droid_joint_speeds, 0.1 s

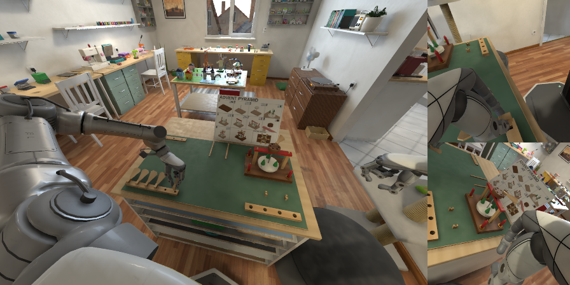R joints 75 84 -76 115 107 -44 -18, 603 -302 241, 0 0 -100, 52 85 0, 6, tips 17 35 123, 18 67 124, 7 47 80, -11 44 71. L joints 41 92 -68 117 131 -51 -54, 373 372 66, -40 -11 -91, -31 95 2, 0, tips 17 -38 134, 17 -61 136, 7 -47 73, -11 -45 64. Torso joints 722. Base. Camera 129 39 648, 66 35 -66, 47 -88 0

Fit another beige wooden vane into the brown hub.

[0.00, 0.00, 0.00, 0.00, 0.00, 0.00, 0.00, 0.94, 0.000, 0.000, 0.000, 0.000, 0.000, 0.000, 0.000, 0.000, 0.000, 0.000, 0.000, 0.000, 0.00, 0.00, 0.00, 0.00, 0.00, 0.00, 0.00, 1.00, 0.000, 0.000, 0.000, 0.000, 0.000, 0.000, 0.000, -0.001, -0.017, 0.000, -0.006, -0.010, 0.000, 0.000, 0.000, 0.00]
